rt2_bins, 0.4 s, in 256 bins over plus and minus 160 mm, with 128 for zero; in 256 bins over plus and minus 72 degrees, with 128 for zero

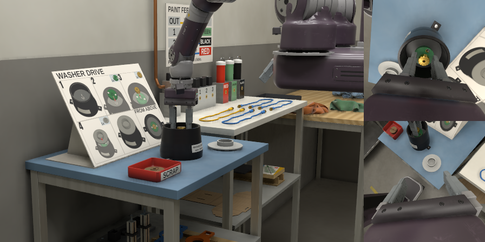R 260 -311 226, 47 45 -76, 68 -73 -1, 94. L 478 -87 87, 0 0 -100, 98 20 0, 38. Camera -158 1285 386, 41 -89 -18, -91 -42 0

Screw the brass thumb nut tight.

0 128 128 128 128 128 128 0 128 128 128 128 128 210 151
